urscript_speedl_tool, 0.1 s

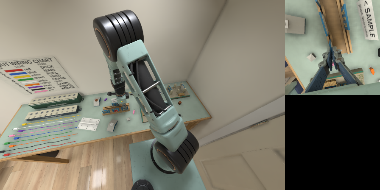R -147 678 403, 0 100 0, -19 0 98, 3. Base. Head -11 52. Camera 740, 0 79 62, 100 0 0

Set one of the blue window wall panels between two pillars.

speedl(in_tool([0.001, -0.001, -0.108, 0.00, 0.00, 0.00]), a=5)
rq_move(255)
set_base([0.000, 0.000, 0.00])
set_head([0.00, 0.00])
